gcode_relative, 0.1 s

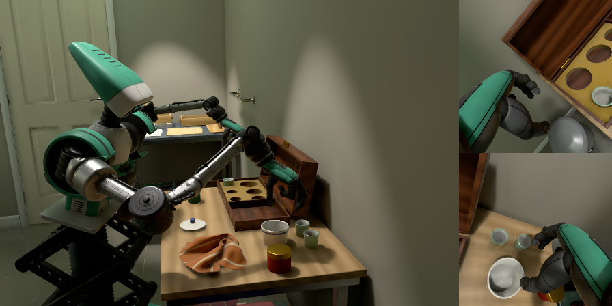R 670 -159 131, -1 -1 -100, 99 -11 -1, 62, tips 15 8 125, 24 85 126, 6 85 125, -10 41 66, -22 39 60. L 468 414 153, -1 -2 -100, -100 6 1, 51, tips 15 -14 125, 24 -80 126, 6 -80 126, -10 -41 66, -22 -39 59. Base. Camera 642 -1217 547, -12 96 -24, 99 11 -3

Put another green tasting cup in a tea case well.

T1 G91 G1 X14.2 Y15.8 Z-9.2 A-0.1 B0.0 C0.5 S62.0
T2 G91 G1 X1.7 Y11.0 Z3.5 A0.3 B-0.1 C4.0 S51.4
